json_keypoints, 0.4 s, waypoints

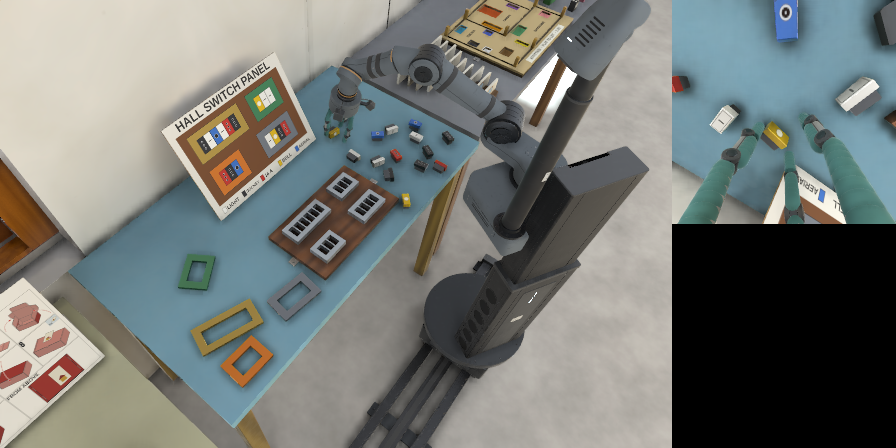R 575 428 980, 18 7 -98, -92 -35 -20, 62. Base. Camera -592 906 2219, 53 -22 -82, -36 -93 1
{"arm": {"points": [553.3, 419.6, 1097.4, 613.1, 442.1, 987.8, 537.6, 413.5, 971.7]}, "base": [0.0, 0.0, 0.000]}

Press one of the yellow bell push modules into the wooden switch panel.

{"arm": {"points": [552.0, 418.7, 1087.0, 602.1, 436.8, 975.4, 547.8, 416.2, 963.5]}, "base": [-0.1, 0.0, 0.000]}
